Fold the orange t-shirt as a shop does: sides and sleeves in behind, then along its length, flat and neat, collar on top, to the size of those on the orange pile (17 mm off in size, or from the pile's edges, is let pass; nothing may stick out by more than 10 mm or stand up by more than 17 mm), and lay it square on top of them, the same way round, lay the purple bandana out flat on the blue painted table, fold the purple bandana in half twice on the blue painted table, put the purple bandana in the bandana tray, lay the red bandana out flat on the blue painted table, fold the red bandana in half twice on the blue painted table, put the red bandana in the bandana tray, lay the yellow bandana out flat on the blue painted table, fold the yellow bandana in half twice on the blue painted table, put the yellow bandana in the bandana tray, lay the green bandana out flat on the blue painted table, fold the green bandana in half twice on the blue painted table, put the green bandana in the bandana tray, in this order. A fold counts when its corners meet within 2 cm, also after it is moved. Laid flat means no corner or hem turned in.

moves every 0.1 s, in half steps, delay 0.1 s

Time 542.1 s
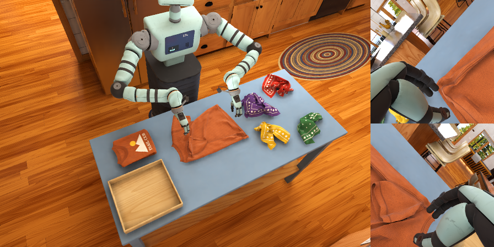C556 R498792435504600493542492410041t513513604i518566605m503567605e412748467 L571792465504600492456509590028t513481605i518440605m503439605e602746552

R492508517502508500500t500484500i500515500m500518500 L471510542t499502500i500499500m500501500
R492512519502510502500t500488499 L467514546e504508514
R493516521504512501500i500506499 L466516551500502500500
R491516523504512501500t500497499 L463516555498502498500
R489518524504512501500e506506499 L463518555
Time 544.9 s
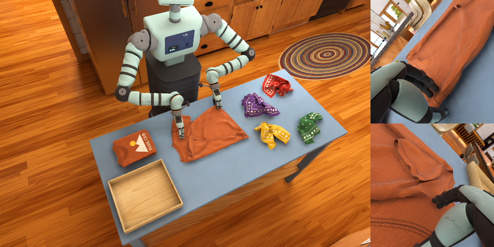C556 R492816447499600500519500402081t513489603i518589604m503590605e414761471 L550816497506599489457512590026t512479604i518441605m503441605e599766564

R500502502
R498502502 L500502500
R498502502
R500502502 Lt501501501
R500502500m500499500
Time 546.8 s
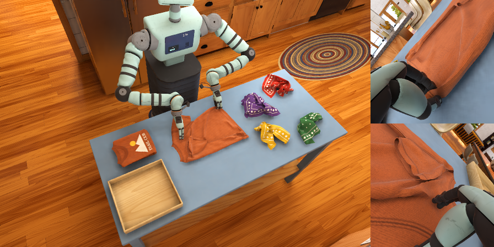C556 R493816447499600499519499402081t513489603i518589604m503589605e414761471 L551817495506599489457512590000t514462600i517451603m503451603e599765564

Rt500501500m501499501 Lt502483492i499515494m501506498
hold
Rt500501500
Rt500502500 Li499515494m500505498
R500504502t500502500 Lt502482491i499516494
Rt500503501 Lm500505498
Rt500503501 Lm500505498
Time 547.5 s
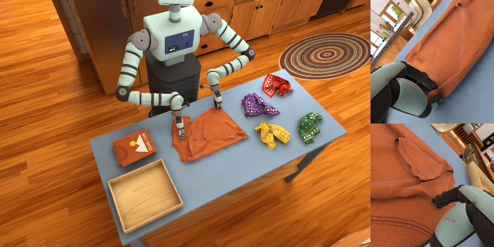C556 R493816447499600498519498402081t513492603i518589604m503590605e414761471 L551817495506599489457513590000t515463602i519451604m504453603e599765564

Rt501504501 Lt501481490m500505498
Rt501503501 Li496516493m500505498
Rt501502500
L498500502
hold
Rt500501500 Li498517492
R498502502m500498501
hold
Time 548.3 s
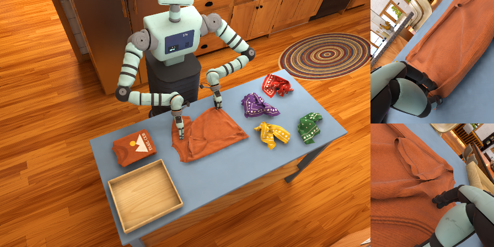C556 R493816447499600498519499402081t513494603i518589604m504590605e414761471 L551816495506599489457513590000t514462601i518451605m503455603e599765564

hold
hold
hold
hold
hold
hold
hold
Rm500498500
hold
hold
hold
hold
hold
hold
Rm500497501
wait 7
Rm500497502
hold
L500496502
Rt499500500m500497501 L502492502
L504488501
L504484503
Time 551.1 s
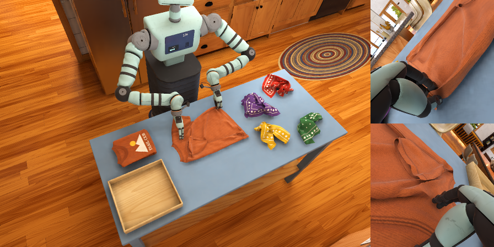C556 R493816447500600498519498402081t513494603i518589604m503590606e414761471 L551816495506599489457512590000t514462601i518451605m503455603e599765564

L507486505
Rm500497500 L511490505
L513494504
L517496504
Rt501500500 L521496503
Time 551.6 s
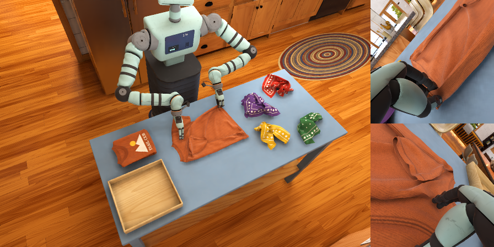C556 R493816447500600498519499402081t513494603i518589604m503589605e414761471 L554813496506599489457512590000t514462601i518451605m503455603e601763566

L523496505
Rm501498501 L523496505
L521496503
L516498502
L512498502
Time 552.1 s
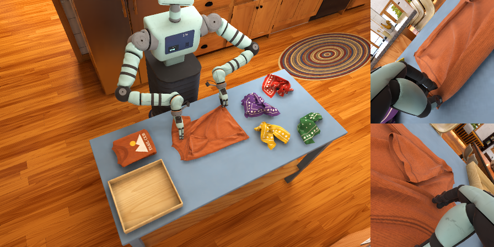C556 R493816447499600499519499402081t513494603i518589604m504590605e414761471 L560813496506599489458512590000t514462601i518451605m503455603e604759569

L506498501
hold
hold
hold
Rm500497501
hold
hold
hold
Rm500497500
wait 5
Rm500497501
Rt499500500
Rm500497502
hold
hold
hold
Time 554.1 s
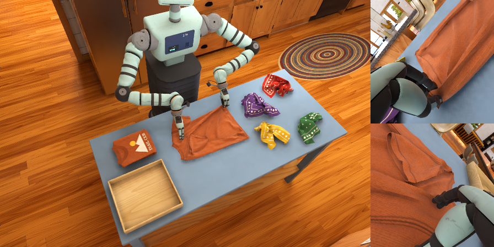C556 R493816447499600499519499402081t513494603i518589604m503590606e414761471 L562813497506599489457512590000t514462601i518451605m503455603e605758570

Rt501500500
hold
hold
hold
Rm500498500
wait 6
Rm500497501
R500496502
R500490502 L496498502
R498482502t499498500 L495500505
R498474502t499496500m500501500 L493500505
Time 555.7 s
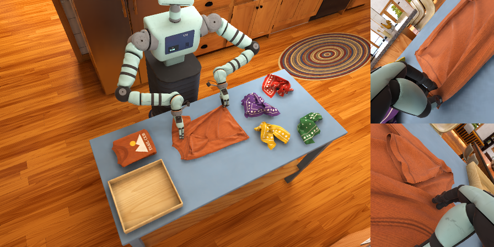C556 R493815447499600499519499402081t514494603i518589604m503587606e414761471 L561813497506599489457512590000t514462601i518451605m503455603e605758570

R498474502 L493498507e499498494
R498478502t500507501i500497501m500499499 L491500507
R500486504t500516501i500492501m500493499 L491500507
R501490510500502498500t500516501i500489501m500489500 L491500507
R500492518498502498500t500513500i500488500m500488500 L493500505
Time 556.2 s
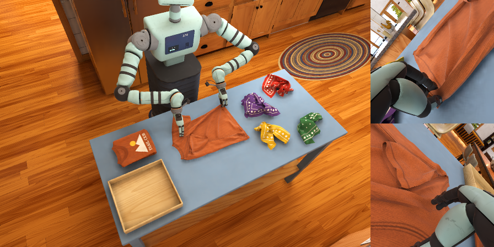C556 R493811448500600499519499402071t513500604i518584606m503584605e413759470 L559814498506599489457512590000t514462601i518451605m503455603e605759570

R501494526496502500500t500513500i500489500m500488500 L493500505
R502494532496504500500t500514500i500488500m500488500 L495498507
R504494536496504499500t500508500i500488500m500488500 L497498504
R505494540496504499500t500505500i500488500m500488500
R503494544496504499500t500503500i500495500m500495500 L498498502
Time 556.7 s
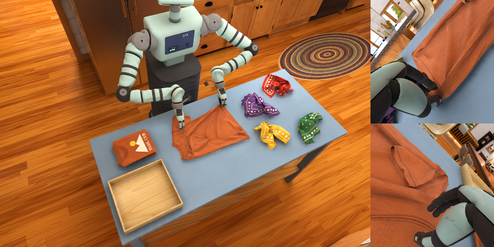C556 R494809455501600496516496401036t513517604i518566605m504566605e415762471 L558814499506599489457512590000t514462601i518451605m503455603e604760570

R504496546496504499500i500495500m500495500
R505496544494504501500m500499500e521518507
R505496542494506501500t501511498i500491499m500495499
R505494540496504499500t500501500i500498500m500499500
R503496538498504498500t500508498i500494498m500496499
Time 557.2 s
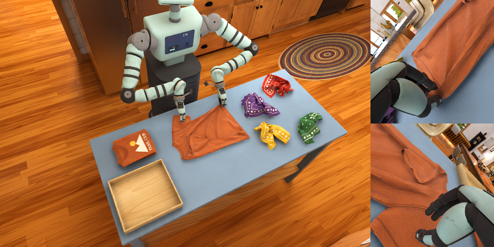C556 R495809467501600491511491401022t513523604i518557605m504559605e419767474 L558814499506599489457512590000t514462601i518451605m503455603e604760570

R502496532t499495501i500503500m500500501
R501498524498502500500
R502498518m500501500
R502502514
R501508510t500499500
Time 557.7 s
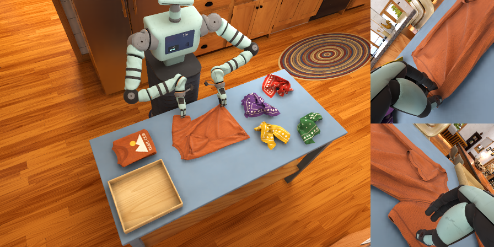C556 R496809473502599489510489401025t512520605i518558605m504558605e422773477 L558815499506599489457512590000t514462601i518451605m503455603e604760570

R501514508
R501518506
R501520506e504498498
R499518506
R499514504
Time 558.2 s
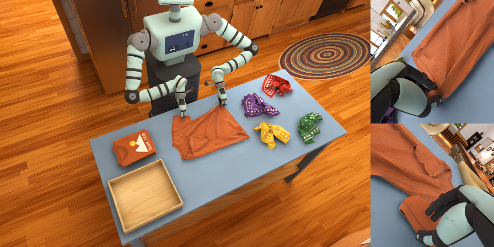C556 R497814475501599489510489401026t512520604i518559605m504558605e423775478 L558815499506599489457512590000t514462601i518451605m503455603e604760570

R500510502
hold
R498498502
Rt501500500
hold
hold
R498500500
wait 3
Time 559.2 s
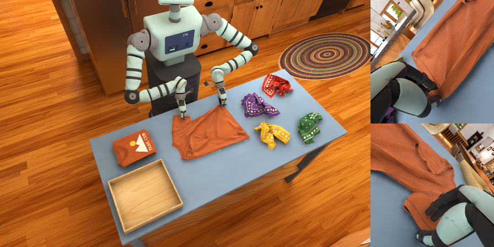C556 R497816475502599490510490401026t513520604i518559605m504558605e423775478 L558815499506599489457512590000t514462601i518451605m503455603e604760570

R500502500
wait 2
Rt501502500i500498500m500498500
R498500500t501504500m500499500
R498500498t501511498i500494499m500497500
R500500496t502520494i499488497m500494498
R500500496498500500500t503527489i499483494m500491497
R500498498i499486495m500491497
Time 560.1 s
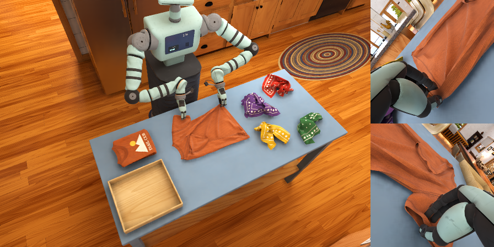C556 R497816474501599490510489401006t513533601i517550603m504554604e423775478 L558815499506599489457512590000t514462601i518451605m503455603e604760570

R498498498t502513494i500490496
R498500498t502512495m500496499
R500500496t502513495i500489496
R500498496t502514494i499487495m500496499
R500500496m500495499
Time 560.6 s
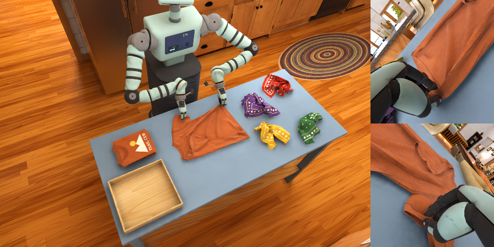C556 R497817473501599489510489401000t514539600i518549603m503547602e423774478 L558814499506599489457512590000t514462601i518451605m503455603e604760570

Rt502515493i499485495
Rm501495499
R498502500t502516492i499485494
Rt502517491i497485493m500495498
Rm500495498
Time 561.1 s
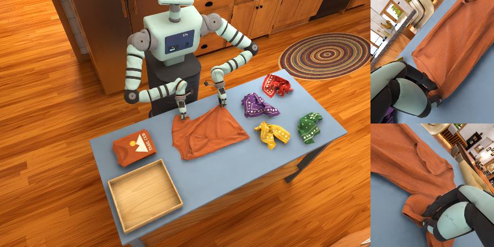C556 R497817473502599489510489401000t514538601i520547604m504545603e423774477 L558814499506599489457512590000t514462601i518451605m503455603e604760570

Ri498485493
R498502502i501484493
hold
Rm500495498
Rt501518491
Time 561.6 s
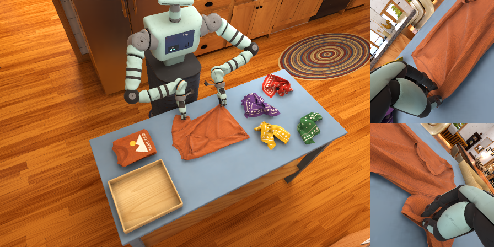C556 R497817473502599489510489401000t515538601i521546604m504544603e423774477 L558814499506599489457512590000t514462601i518451605m503455603e604760570

Ri495486494
hold
Ri496485493m501495498
Rt503518491i500483493
hold
hold
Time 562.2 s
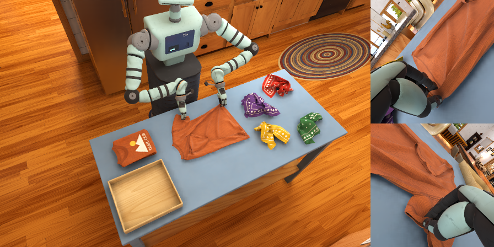C556 R497817473502599489510489401000t513539601i516547605m504544603e423774477 L558815499506599489457512590000t514462601i518451605m503455603e604760570

Rt502519490i500483492
Ri500482492m500494497
R500498500500500500500
R498498502i497483492
R497498504
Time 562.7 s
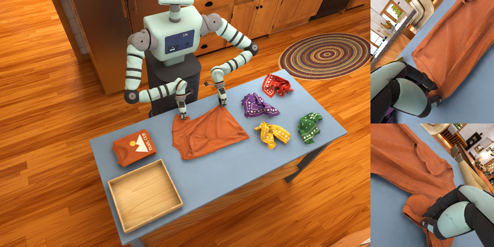C556 R497816473502599489510488401000t514539602i518547605m503543603e423774477 L558815499506599489457512590000t514462601i518451605m503455603e604760570

R495494507t502520489
R493490507
R491492507
R491496507
R489496509i496483492
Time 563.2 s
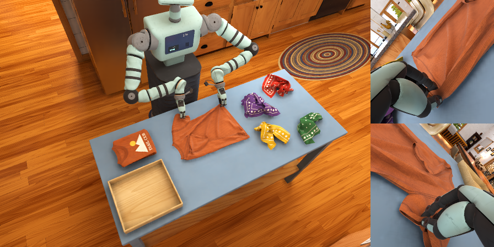C556 R495815474502599489510489401000t516539602i520546605m503541603e422774478 L558814499506599489457512590000t514462601i518451605m503455603e604760570

R485496512
R483496510
R485498510
R489498507
R493496505
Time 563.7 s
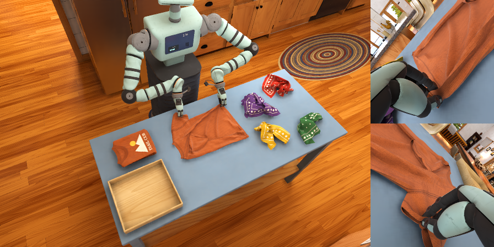C556 R492815476502599489510489401000t515539602i519547605m503541603e419775479 L558814499506599489457512590000t514462601i518451605m503455603e604760570

R495496505
hold
hold
hold
R500494500502500500500 L500494500
R501488496502498500500 L500490498
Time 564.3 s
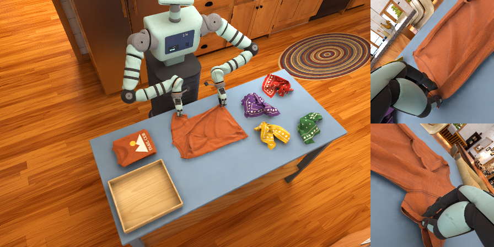C556 R491815477502599489510489401000t515539602i519547605m503541603e418776480 L558814499506599489457512590000t514462601i518451605m503455603e604760570

R503482492502496502500e502480484 L501484494502500502500
R503476490504494501500 L503478492504500503500
R504472487506494501500 L505474489506500503500
R506470483506494501500 L504474487506500503500
R506472483506492501500 L504474487506500503500
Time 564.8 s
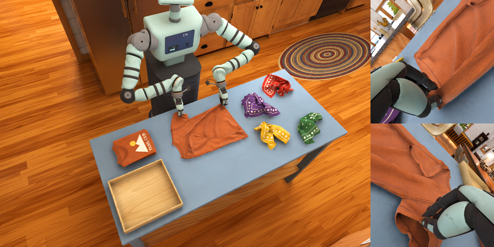C556 R493810473501600493514493401000t515539602i519547605m503541603e418771476 L559810496503600493457508590000t514462601i518451605m503455603e605757568

R506472483506492501500 L504476487506500503500
R508474481508492501500 L506478485508500503500
R509476477510490503500 L508478481509498505500
R510478470513488504500 L507476477511500505500
R512476466512486502500 L507478477513500506500
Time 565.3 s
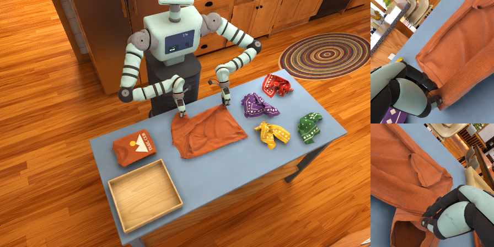C556 R495803468499600502523502403000t515539602i519547605m503541603e417764472 L561804492499600501456499590000t514462601i518451605m503455603e606752564

R512476466512486502500i498482491 L509478475513500506500
R512476468513486504500 L511478474511500505500
R512478470512488502500 L511480476511500505500
R511482474510490501500 L510484481511500505500
R508486481508492501500 L504488487506500503500
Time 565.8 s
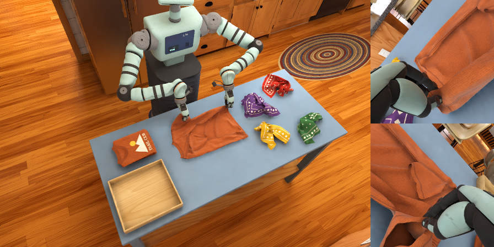C556 R498798459495599514534515407000t514539602i517547605m503542603e418757468 L564799485494599513457486589000t514462601i518451605m503455603e605746558

R502490488504494501500 L501490492504500501500
R501494496 L500494496502500502500
L500496500
R498496502500500500500
hold
hold
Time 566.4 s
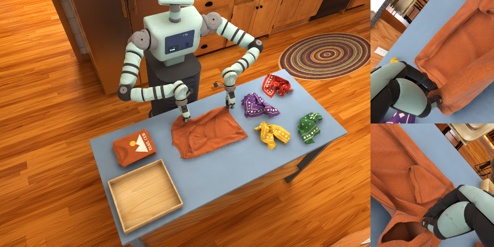C556 R499797456493598516538518409000t514539602i516547605m503541602e418755467 L564798483492598516458483589000t514462601i518451605m503455603e604745556

B501500500
B509500500
B519500500
B524500500
B518500500
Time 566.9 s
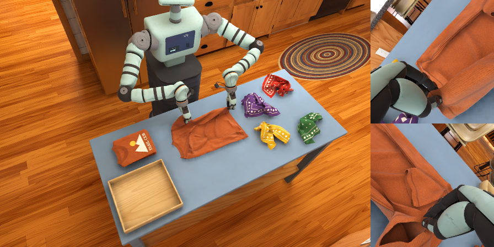C556 R501796452494599516538517409000t514539602i516547605m503541602e420755464 L566798479493599515458483589000t514462601i518451605m503455603e606745552

hold
hold
hold
hold
hold
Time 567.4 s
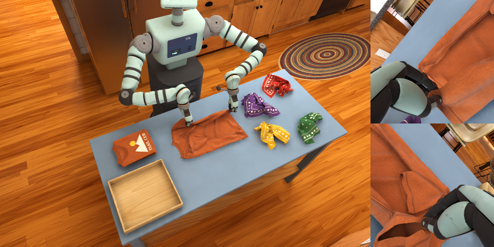C556 R502796450494599516538517409000t514539602i516547605m503541602e422755460 L567797477493599515458483589000t514462601i518451605m503455603e608744548

hold
hold
hold
hold
hold
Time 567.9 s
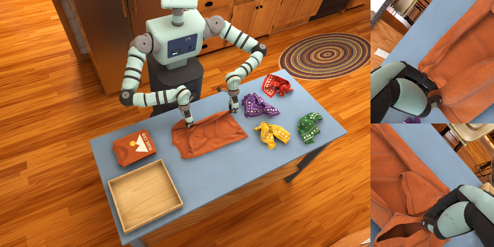C556 R503797448493598516538518409000t514539602i516547605m503541602e422755460 L568798475492598516458483589000t514462601i518451605m503455603e608745548

hold
hold
R503500494502498502500 L501500494502500502500
R505498489506496503500 L503500490506500503500
R508498483511492505500 L506500485511500505500
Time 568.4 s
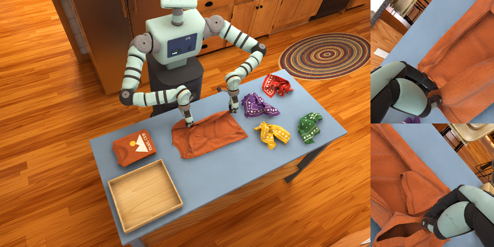C556 R503797448492598518538519410000t514539602i516547605m503541602e422755460 L568799475492598517458481589000t514462601i518451605m503455603e608745548

R511500474513488506500 L509500479513500506500
R514502470515488508500 L511502472515500508500
R514504468517488508500 L512504470517500508500
R514504470517488508500 L513504472517500506500
R513504472515488508500 L509504477517500506500
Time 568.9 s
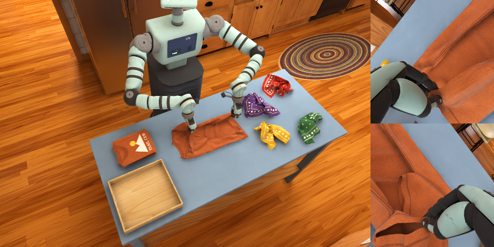C556 R507798440483594531546535418000t514539602i516547605m503541602e429753458 L571800468485594531460465585000t514462601i518451605m503455603e604744541

R511506474513490508500 L508506481515500506500
R509508479511492509500 L508508483513500506500
R508514481511492509500 L508510483513500506500
R509516479513494508500 L506514483513500506500
R509518479513494508500 L506516483513500506500
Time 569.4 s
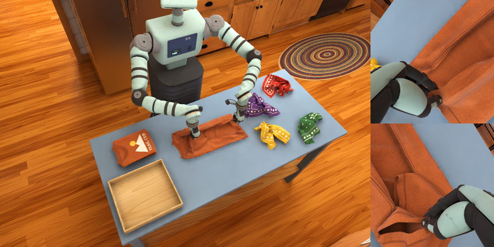C556 R510801433472587541549550428000t515539602i516547605m503541602e439752458 L573803462479587545462451578000t514462601i518451605m503455603e598745533

R510518481511494507500 L506516483513500506500
R508516483509494507500 L506514487511500505500
R504514487507494507500 L505510491509500505500
R503508494504496503500 L501506494506498503500
R501504496502498502500 L502504498504500501500
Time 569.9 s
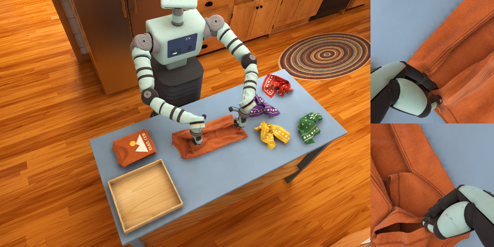C556 R512807428463580548548560437000t515539602i516547605m503541602e451752459 L575807458474580554466440572000t514462601i518452605m503455603e590747525

L500500500502500500500
R498498502 L498498502
R499498504500500500500
hold
R498496502
hold
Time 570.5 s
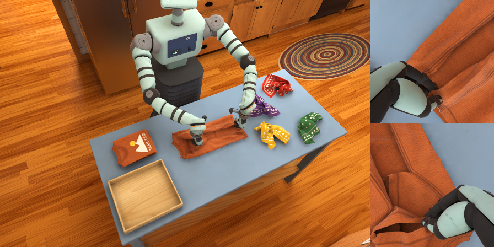C556 R512807427463579549548561438000t515539602i516547605m503541602e454752460 L575808458473579555465439571000t514462601i518452605m503455603e588747524

hold
R498496502
R498496500
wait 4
R498496502 L500496502
R500496500498500500500 L500496500
R502496498498500498500 L502498498
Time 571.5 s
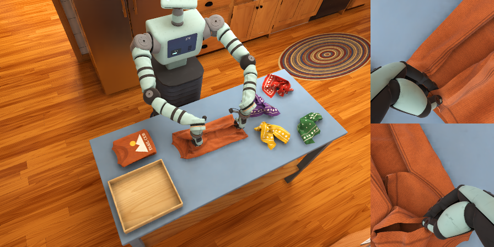C556 R512807427463579549548561438000t515539602i516547605m503541602e454752460 L575808458473579555465439571000t514462601i518452605m503455603e588747524

R501498496498500498500 L504500498498500498500
R503500492496500497500 L504500498496502499500
R505498489496500497500 L503500496496502499500
R503498490496500497500 L505500493496500499500
R505498489494500497500 L505500493496500499500
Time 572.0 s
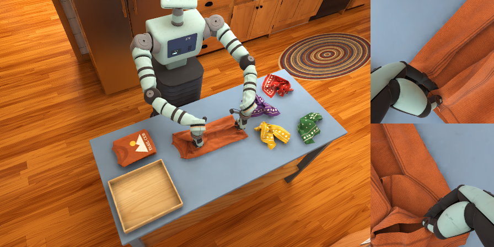C556 R513808424464581546550558436000t515539602i516547605m503541602e455751460 L576809456475580554465440573000t514462601i518452605m503455603e587747523

R505500489494500497500 L505500495496500499500
R505500489493500495500 L505500495496500499500
R505498489495500495500 L505500495496500499500
R503498492496500497500 L505498495
R503498494496500497500 L505498495498500498500
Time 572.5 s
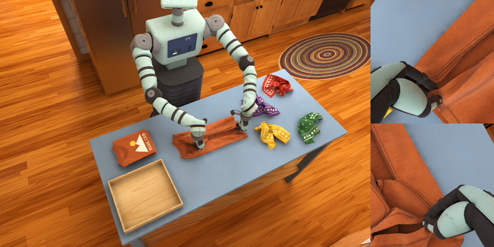C556 R515808420468585542552553433000t515539602i516547605m503541602e456751460 L578810454475583551465444575000t514462601i518452605m503455603e586748523

R503498494496500499500 L504498498498500496500
R501498496498500498500 L500498500498500498500
R500498500498500498500 L500498500
hold
hold
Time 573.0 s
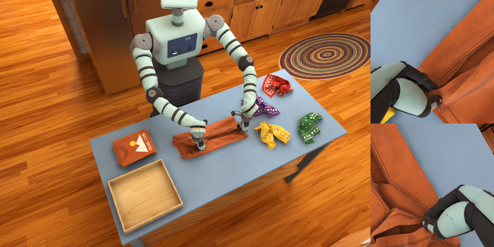C556 R516809418469586540553550432000t515539602i516547605m503541602e457751461 L580811452476584550464445575000t514462601i518452605m503455603e585748522

hold
R498496502
hold
L499494504
hold
L499496504
hold
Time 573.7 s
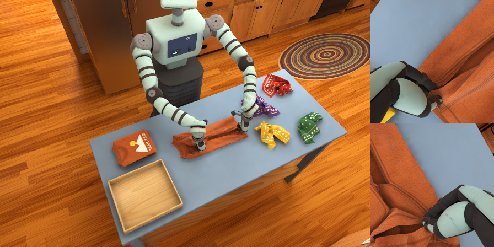C556 R516809418469587539553550431000t515539602i516547605m503541602e457751461 L580810452476584550464445575000t514462601i518452605m503455603e586747522

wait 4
R496494502500502500500
R494494501500504500500
R492492499498508498500
R490490499498510498500
R488488498498512498500
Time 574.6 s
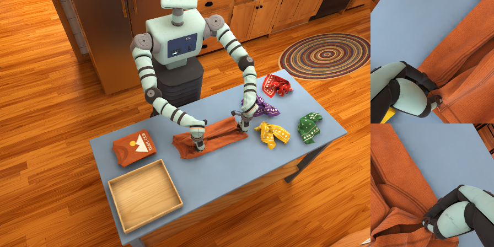C556 R515808418471587540550549429000t515539602i516547605m503541602e456751460 L580810452476584550464445575000t514462601i518452605m503455603e586748522

R485488496498514498500
R485488496498516498500
R487488496496518499500
R487490496496516499500
R487494496498514498500
